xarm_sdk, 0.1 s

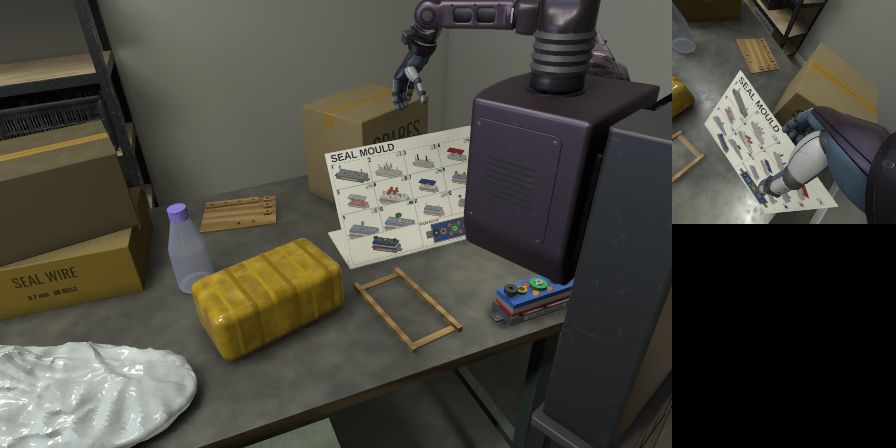R 537 -279 384, -35 13 -93, 93 -3 -36, 70, tips 13 -2 104, 18 81 106, 3 81 105, -11 81 102, -23 81 89. Base. Camera -229 560 741, 68 -52 -52, -64 -77 -7
arm.set_servo_cartesian([536.8, -278.7, 383.7, -158.8, -6.3, 85.5])
arm.set_gripper_position(737)
arm.move_thumb(12.5, -1.7, 104.3)
arm.move_index(17.6, 80.8, 105.6)
arm.move_middle(3.3, 80.7, 105.1)
arm.move_ring(-10.7, 81.1, 102.1)
arm.move_little(-23.2, 81.5, 89.1)
base.move(0.0, 0.0, 0.0)

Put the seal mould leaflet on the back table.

finish()
